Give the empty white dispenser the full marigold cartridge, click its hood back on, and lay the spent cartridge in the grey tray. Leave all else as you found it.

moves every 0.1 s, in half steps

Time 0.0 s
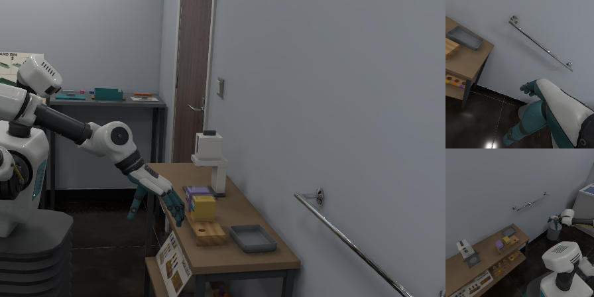C515 R472634569500600500600500503096t515488623i521606624m504606625r487607622l472604602e371562551

R498496502
R498492502
R497484504e499492496
R497474504e498480498
R495462503e498466498
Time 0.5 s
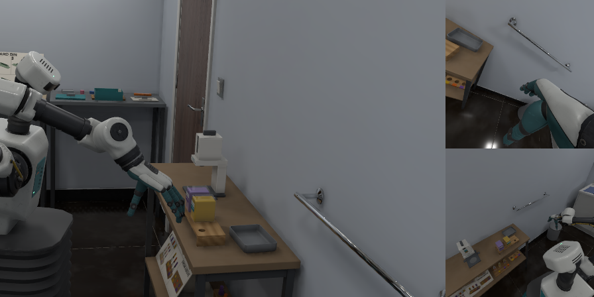C515 R472631569500600500600500503096t515488623i521606624m504606625r487607622l472604602e370560552

R495456503e500456502
R498446502500500498500e501446508
R500440502e499442518
R500444502e500446516
R497450504e499452506
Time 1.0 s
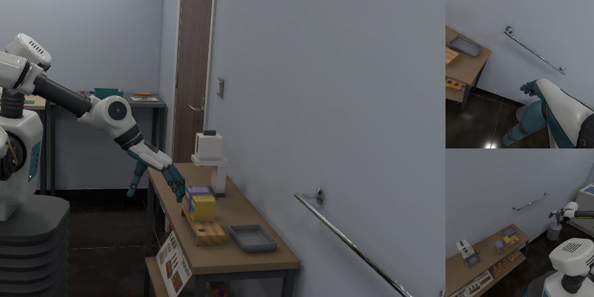C515 R471618569501600501600499503096t515488623i521606624m504606625r487607622l472604602e370545557

R496450501498500498500e495456495
R492442501e487456492
R490436503501500496500e483456492
R490432503501500496500e481456491
R490430503501500496500e479456491
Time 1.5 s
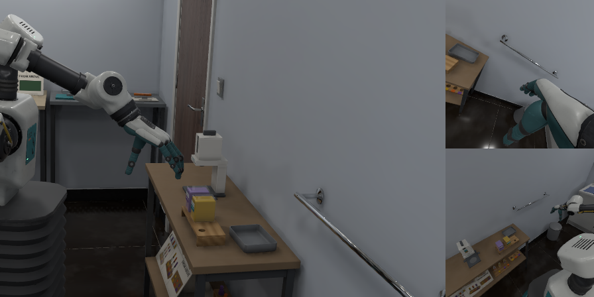C515 R469603569504600500600496503096t515488623i521606624m504606625r487607622l472604602e367533557

R490432503499500496500e481456491
R490434503499500496500e481456491
R492434503e481456491
R492436503500500498500e485456492
R494436503500500498500e487454492
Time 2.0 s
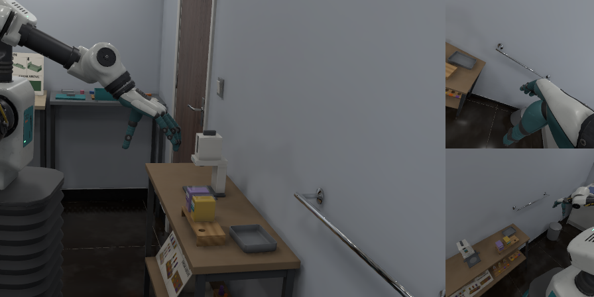C515 R467587568507600500600493503096t515488623i521606624m504606625r487607622l472604602e362520557

R493436505500500498500e487456492
R493436505500500498500e487456492
R495438503500500498500e489456492
R495442503e491456491
R497442504e491456491
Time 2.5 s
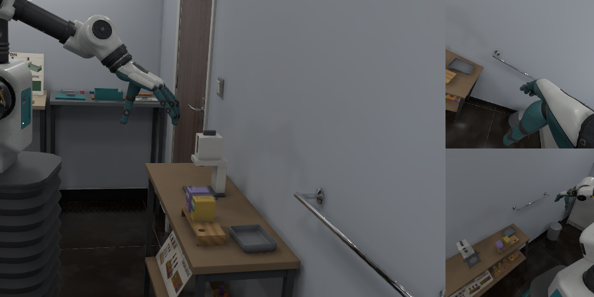C515 R466572568509600501600491503096t515488623i521606624m504606625r487607622l472604602e359507557

R497444504498500500500e493456491
R499448504e497458492
R499456504500500500500e498462484
R499464504e499472480
R500476502e500486484
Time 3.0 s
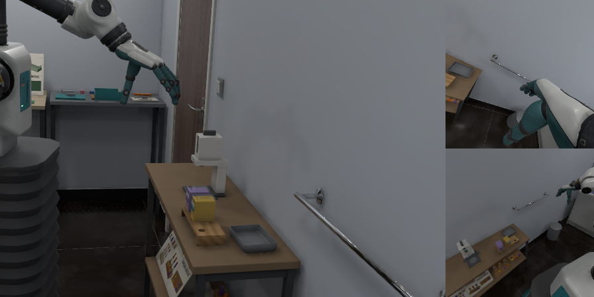C515 R465561569510600500599490503096t515488623i521606624m504606625r487607622l472604602e359495556

hold
hold
hold
hold
hold
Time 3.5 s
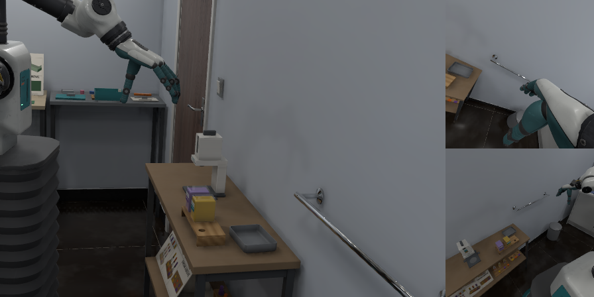C515 R465561568510600501599490503096t515488623i521606624m504606625r487607622l472604602e359495555

hold
hold
R500496502
R500498498
R501502494500498500500
R499504490
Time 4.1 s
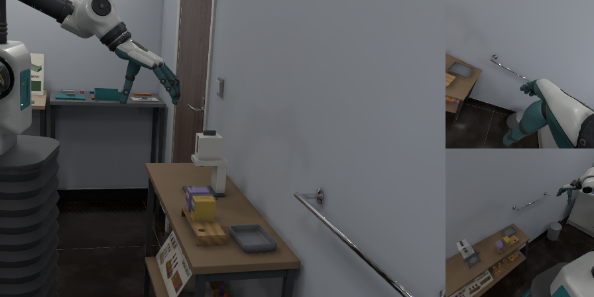C515 R465561568510600501599490503096t515488623i521606624m504606625r487607622l472604602e359496553

R500508486498498500500
R499512482498498502500
R501514480498498502500
R501516478498498500500
R502520474
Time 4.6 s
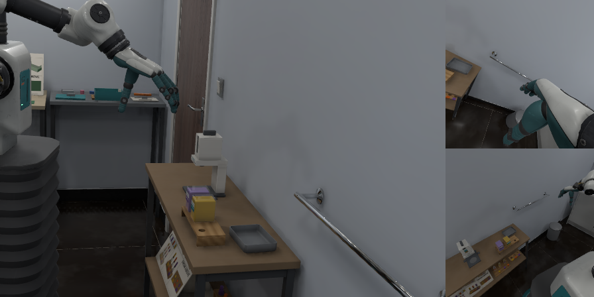C515 R465565562509600500599491505096t515488623i521606624m504606625r487607622l472604602e359504543

R502524472498498498500
R504526470496498497500
R506528471
R508532471497500495500
R510534473497502495500
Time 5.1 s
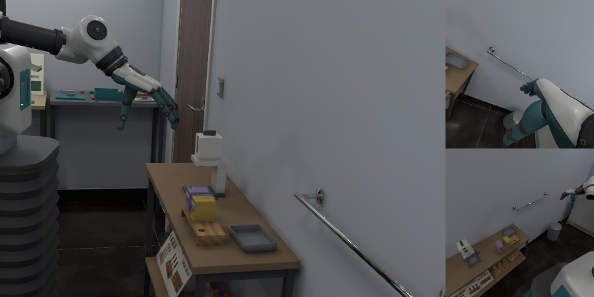C515 R467574553512599498599488506096t515488623i521606624m504606625r487607622l472604602e359522528

R510536473499504494500
R510536473499504494500
R511538477499506494500
R513538480497508494500
R512538484497508494500
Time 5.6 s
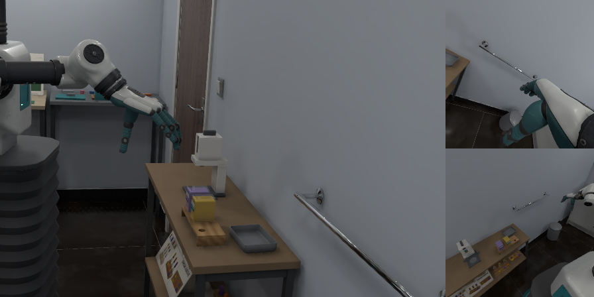C515 R469583546517599497599483502096t515488623i521606624m504606625r487607622l472604602e361547519

R512536488499508494500
R512536488501510494500
R510536489501512494500
R509534493501512494500
R508530497501512494500e514580512
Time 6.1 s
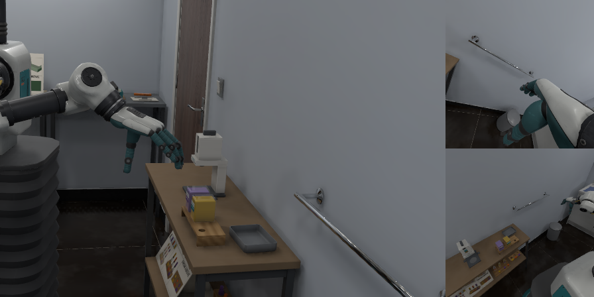C515 R472593542522597495597477492096t515488623i521606624m504606625r487607622l472604602e365573518

R508528499501510496500e510566512
R506524501501510496500e510564516
R506520501500510498500e510558514
R504516503500508498500e508546513
R504514503500506498500e506536513
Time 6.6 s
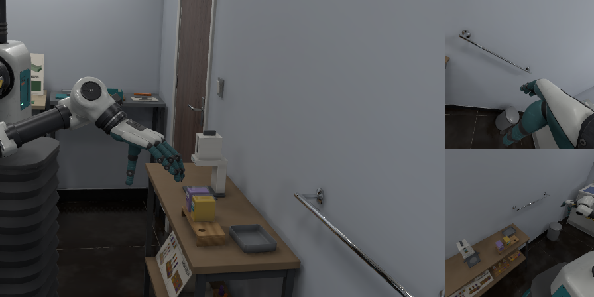C515 R473600542525597495595475484096t515488623i521606624m504606625r487607622l472604602e368589521

R503510505500504498500
R503504505500504498500
R501502504
hold
hold
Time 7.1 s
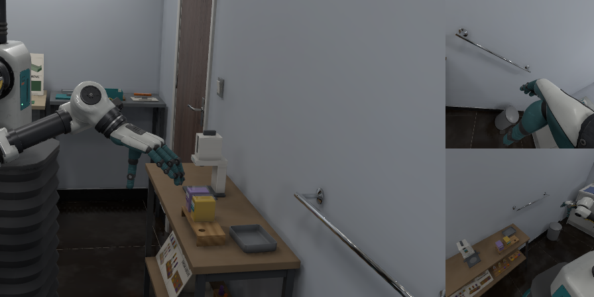C515 R473601542525597494595474481096t515488623i521606624m504606625r487607622l472604602e368593523

hold
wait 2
R503494506
R505492507
hold
hold
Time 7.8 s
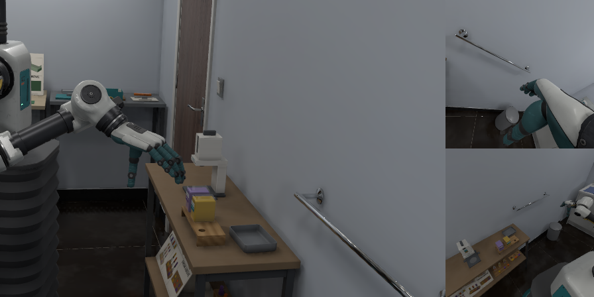C515 R474601542525597495595474481096t515488623i521606624m504606625r487607622l472604602e370596525

R499498504
hold
hold
B501501506
B504502516
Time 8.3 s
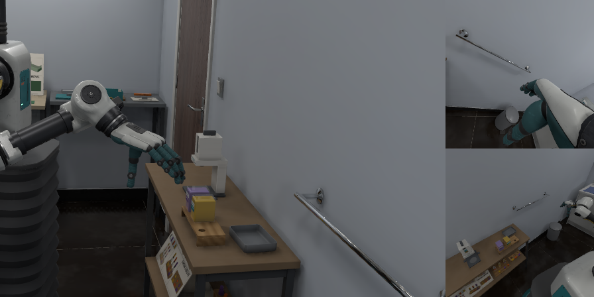C515 R474601543526597495595474482096t515488623i521606624m504606625r487607622l472604602e370595524

B507503528
R509498507500500502500 B510505539
R509498505 B512507550
B514508558
B516508566
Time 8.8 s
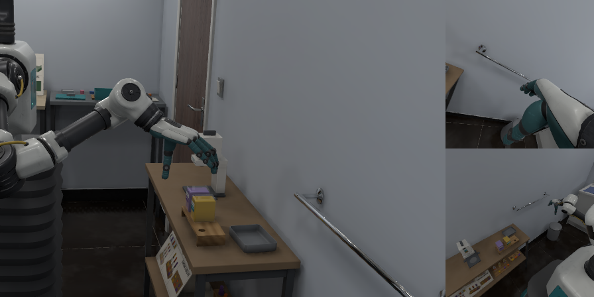C515 R494601567525597499597474497096t515488623i521606624m504606625r487607622l472604602e395597534

B517509572
B518510576
B518511578
B518511579
B518511577
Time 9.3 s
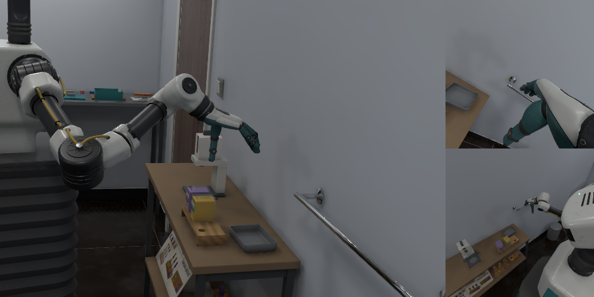C515 R519601617525597506594475524096t515488623i521606624m504606625r487607622l472604602e433597557

B518510575
B517509571
B515508563
B513507555
B511506545
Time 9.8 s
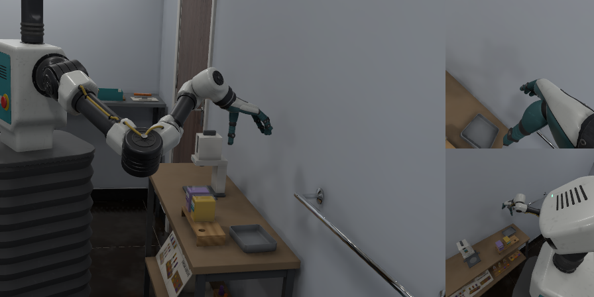C515 R529601665522597511585475547096t515488623i521606624m504606625r487607622l472604602e461597586

B508505536
B506503525
B503501512
hold
hold
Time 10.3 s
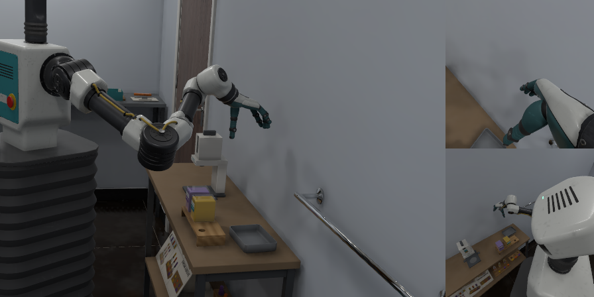C515 R530601681521597513581475553096t515488623i521606624m504606625r487607622l472604602e468597596

hold
hold
hold
R499498508t500501500i500499500m500499500r500499500l500499500
R497500524498494500500t500511501i500488501m500488500r500488500l500491505
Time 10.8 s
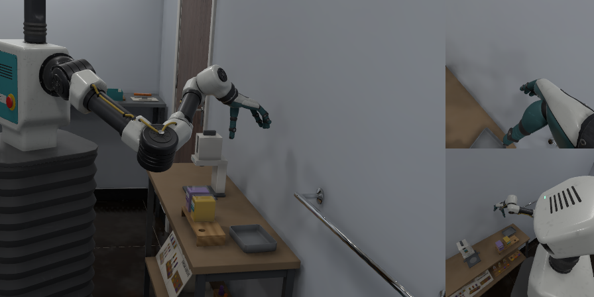C515 R529601681522597513581474553096t515488623i521605624m504606625r487606622l472604602e468598596

R492504543498488500500i500486501l500492504
R487506567496480499500t500514501i500487500m500488500r500489500
R483508580494474499500t500513500i500488500m500488500r500488500l501489503
R479510594492470499500t500513500i500495500m500488500r500488500l500492502
R475514604492466499500t500505500i500495500m500495500r500495500l500495501
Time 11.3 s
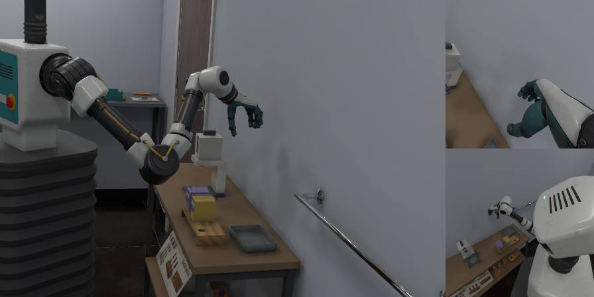C515 R526603697519597514570477568062t515508624i521585625m504586625r488586622l473586610e466619630

R471514609492464499500t500504500i500496500m500495500r500496500l499500499
R469514609492462499500t500506500i500495500m500499500l499500499
R467512604492462499500t500502500i500498500m500497500r500497500l499503498
R468512600494462499500t500508500i500495500m500497500l499502498
R468512598494464499500t500498500i500501500m500499500
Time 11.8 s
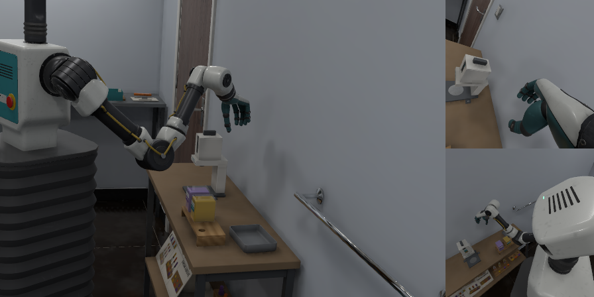C515 R519608724515598513543482588051t515515624i521580625m504581625r488582622l473583611e458621664

R468514597494464497500i500501500l500497499
R467514594494462497500l500501499
R465514590494462499500
R465512588492462499500
R466512584492464499500
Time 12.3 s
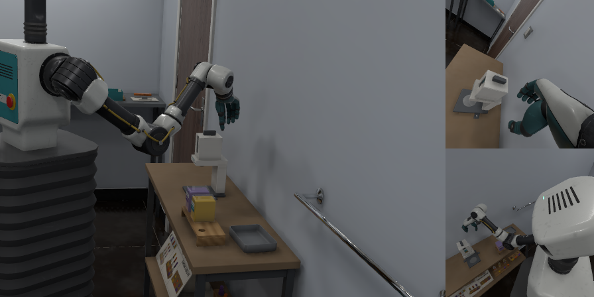C515 R511612748512599511512488599054t515512624i521581625m504581625r488582622l473584609e452614683

R466512582494464499500
R466514580494462499500
R469512574494464499500
R472510571494466499500
R476508555496472499500
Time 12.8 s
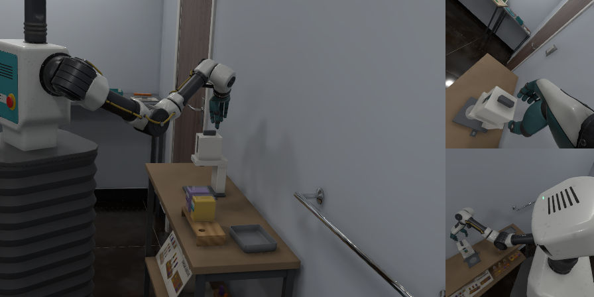C515 R504616768509599507480495598054t515512624i521581625m504581625r488582622l473584609e451600696

R481504536498480500500
R489502521498490498500
R492498511500496498500
R495498505500498500500
hold
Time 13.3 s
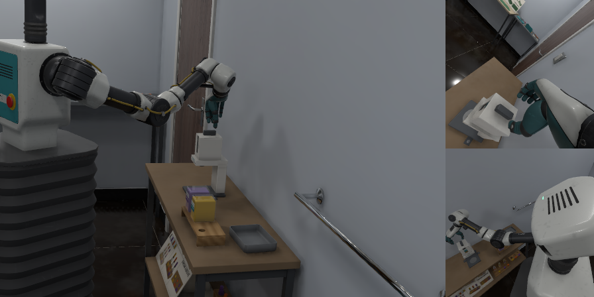C515 R501618774508599507470496595054t515512624i521581625m504581625r488582622l473584609e451594699

hold
hold
hold
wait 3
R495496495
hold
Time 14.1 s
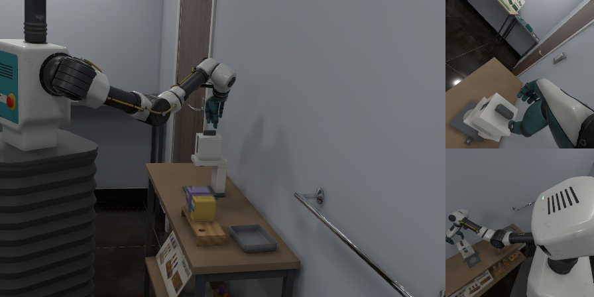C515 R501618773508599507470496595054t515512624i521581625m504581625r488582622l473584609e451594699

hold
hold
R493512491500502500500t500510500i500490500m500490500r500490500l500490500
R490526482t500504500i500498500m500499500r500494500l500494500
R492536485500502500500t500510499i500496499m500498499r500494500l500495500
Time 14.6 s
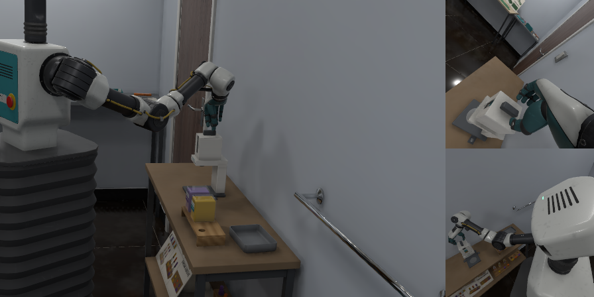C515 R500622771508599507471496596044t515518624i521576625m504577626r488575622l473577609e450599697

R495530493t500504500i500495500m500494500r500495500l500496500
R496518499i500495500m500495500
Rt500502500i500496500m500495500
Rt500504500m500499500
Rt501510498i500496499m500498499r500496500l500496500
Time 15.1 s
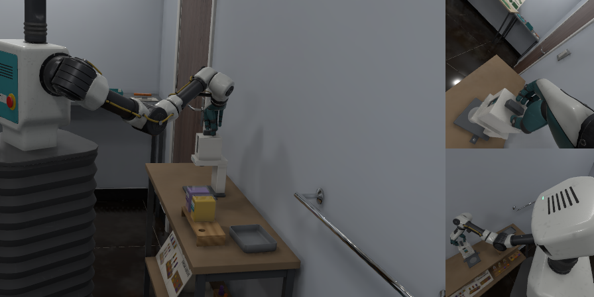C515 R500625771508599507471496596033t515523624i521571625m504572625r488570622l473573609e449601696

Rt500504500i500496500m500495500r500494500l500495500
Rt500503500r500494500l500495500
Rt499501501i500498501m500496501r500494500l500495500
Ri500497500m500495500r500494500l500495500
Rt500503500i500496500m500495500r500494500l500495500
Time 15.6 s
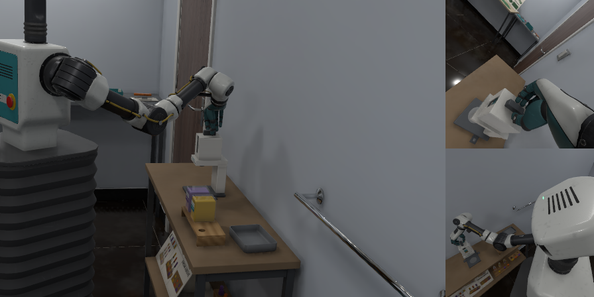C515 R500625771508599507471496596021t515530624i521566625m504565625r488561622l472564609e449601696

Rt500504500i500495500m500494500r500494500l500495500
Rt500504500i500496500m500495500r500494500l500495500
Rt500504500i500495500m500495500r500494500l500495500
Rt500499500i500495500m500499500r500495499l500495500
Rt500501500i500499500m500498499r500499499
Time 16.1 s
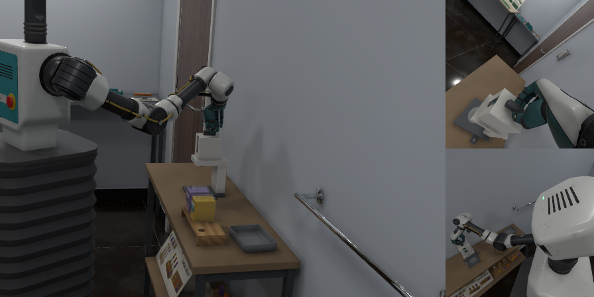C515 R500625771508599507471496596014t515532625i521560626m504560626r488552622l472557609e449601696

Rt501509497i500497498m500497498r500502500l500499500
Rt501517495i500495498m500495498
Rt502521493i500492497m500494498
Rt502519493i499491497
Rt502518494m500493497
R496486501i499490497m501492497
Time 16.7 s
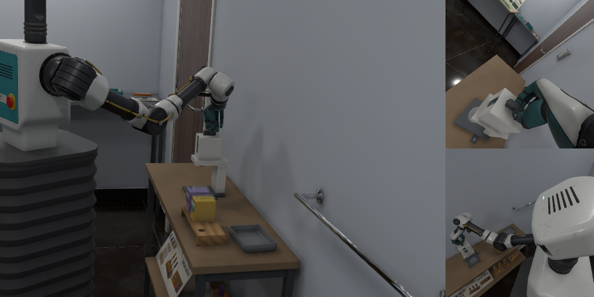C515 R500625770508599507471496596011t515534624i521560625m504560626r488554622l472556609e449601696

R496464501
R496440501
R496428499
R496422497
R496418499
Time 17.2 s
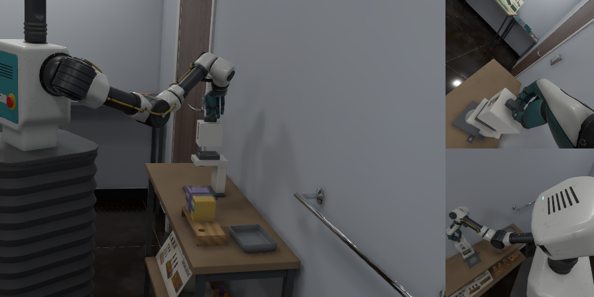C515 R500612771508599507471496596011t516534624i521561625m504560626r488554622l472556609e451596698

R499418494
R504412488
R512428469
R524460447
R535504426
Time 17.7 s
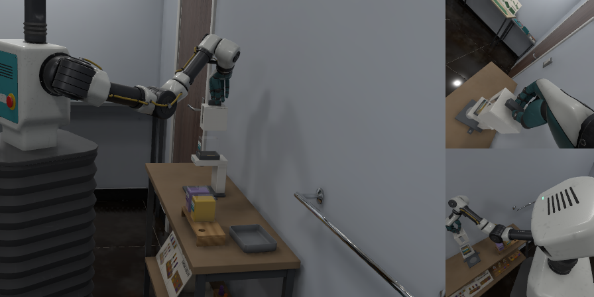C515 R504595763509599507471496596011t516534624i521561625m504560626r488554622l472556609e456588698

R540536419t500517494
R540558417
R537566420
R532576428
R527586439
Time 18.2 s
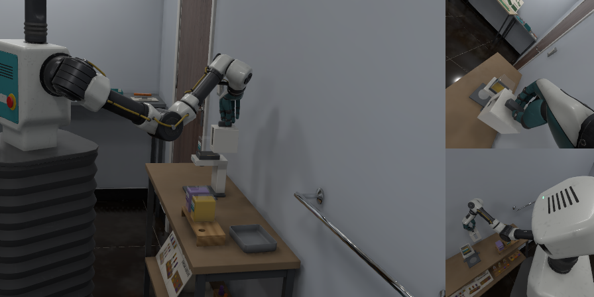C515 R515612743508599507471496596011t515534624i521561625m504560626r488554622l472556609e463602682

R518596456
R510604473
R502612486
R499610494
R498608498
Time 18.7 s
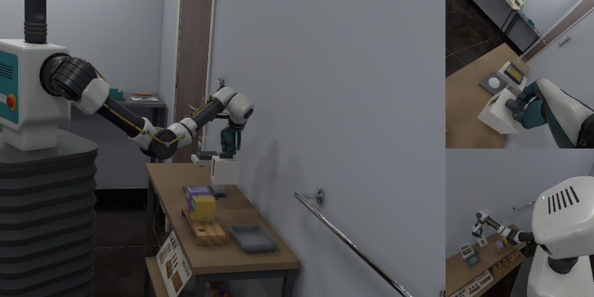C515 R517640738508599507471496596011t515534624i521561625m504560626r488554622l472556609e460614672

R496606499
R496592499
R496568499
R498546500
R496532501
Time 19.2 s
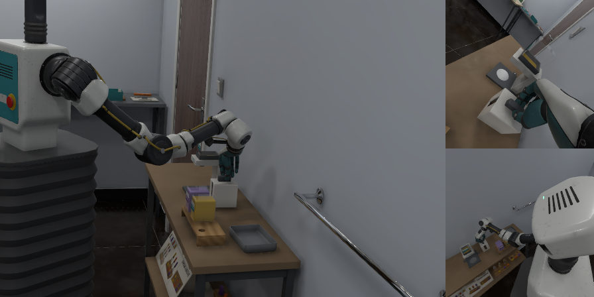C515 R517660738508599507471496596011t515534624i521561625m504560626r488554622l472556609e457619670

R496520501
hold
hold
R498496500
hold
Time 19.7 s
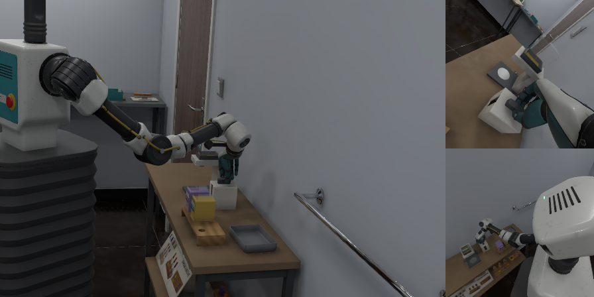C515 R517661738508599507471496596011t515534624i521560625m504560626r488554622l472556609e456619671

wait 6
Rt500516495m500493497
Rt500508498i500495499m500497499
Rt500499500i500501500m500501500
Rt500498500i500503500m500503500r500503500l500503500
Rt500496500i500504500m500504500r500505500l500505500
Rt500491500i500509500m500509500r500514500l500513500
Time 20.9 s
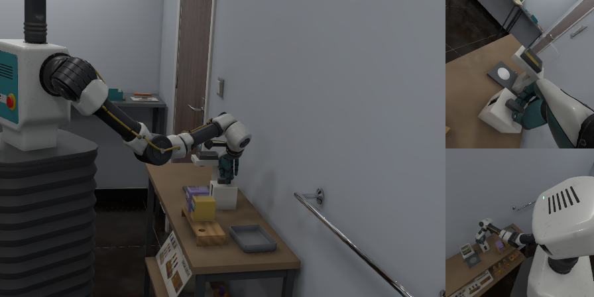C515 R517662738508599507471496596018t515531625i521564626m504564626r488558622l472560609e456619671

Rt500492500i500506500m500507500
Rt500495500r500509500l501509500
Rt500499500m500501499
Rl500502500
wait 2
R496492499t500499500r500501500l500501500
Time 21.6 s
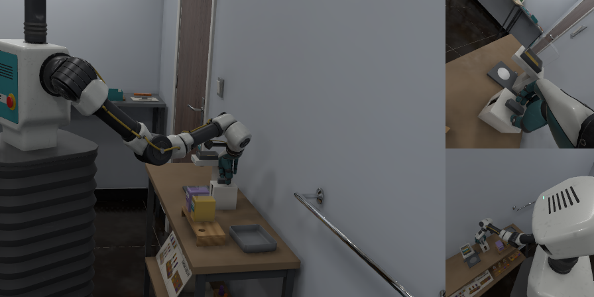C515 R517662738508599507471496596030t515525625i521569626m504569625r487569622l472572609e456619671

R496476499t500487500i500512500m500512500r500511500l500513500
R496452499t500479500i500520500m500516501r500520500l500519499
R498422500t500482500m500516500
R498398502m500510500r500510499
R495384505
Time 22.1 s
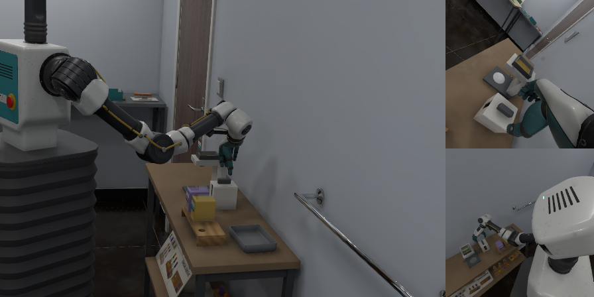C515 R517648738509599507471496596068t515505625i521588626m504587626r487589622l472590608e458617671

R490382513i500501500l500501500
R477394535498500500500m500501500r500501500
R461416561l500501500
R447446588496500499500
R442472599
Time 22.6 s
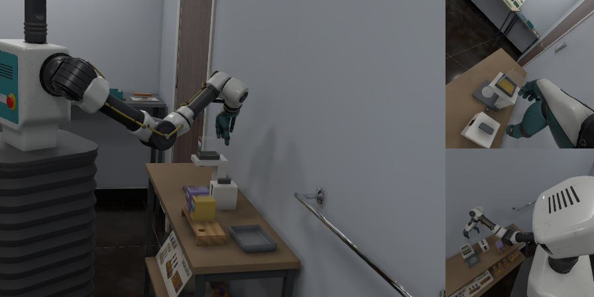C515 R511625749509599506471497596071t515504625i521589626m504589626r487590621l472592608e457608683

R442492599496500497500
R447498591496500497500
R458498567
R472498542
R485498520
